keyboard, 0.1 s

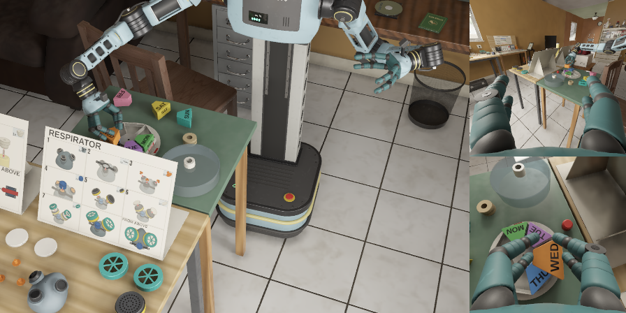R -399 1334 1430, 50 77 -40, -62 -1 -78, 17, tips 19 -19 129, 19 15 127, -19 30 131, -19 -31 131. L 405 1139 1475, -94 7 -33, -33 2 94, 112, tips 19 66 131, 19 -66 131, -19 -66 131, -19 66 131. Base. Camera 1451, 0 71 70, 100 0 0

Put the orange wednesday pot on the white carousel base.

R> f1 x1
